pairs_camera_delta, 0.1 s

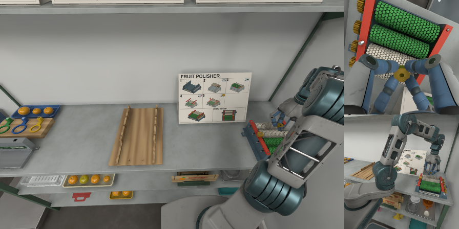R 533 52 730, -1 68 73, -92 -29 26, 22, tips 0 -21 155, 21 0 156, 0 21 156, -20 0 156. Base. Camera 719, 0 -68 -73

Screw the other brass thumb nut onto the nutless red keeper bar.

position x=+60 y=-1 z=+6 rotation rx=+0.0 ry=-0.7 rz=-1.4 grip=-15 thumb thumb_x=+0 thumb_y=+20 thumb_z=-11 index index_x=-34 index_y=-1 index_z=-23 middle middle_x=+1 middle_y=-34 middle_z=-24 ring ring_x=+32 ring_y=-1 ring_z=-21 | base forward=+0 left=+0 turn_left=+0.0
